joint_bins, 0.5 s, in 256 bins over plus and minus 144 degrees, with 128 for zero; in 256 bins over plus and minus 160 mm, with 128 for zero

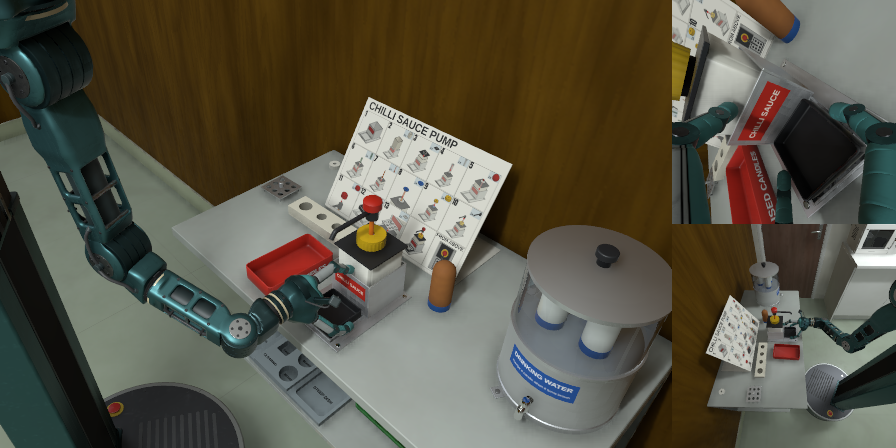R joints 38 1 73 103 -72 70, 499 -55 57, 72 43 -55, -48 -27 -84, 113, tips 0 -65 153, 56 32 152, -56 32 152. Torso joints 701. Base. Camera 310 -855 907, 18 76 -62, 97 -23 1

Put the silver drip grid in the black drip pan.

138 124 137 124 119 135 195 128 128 128 128 128 128 128 128 128 128 128 128 128
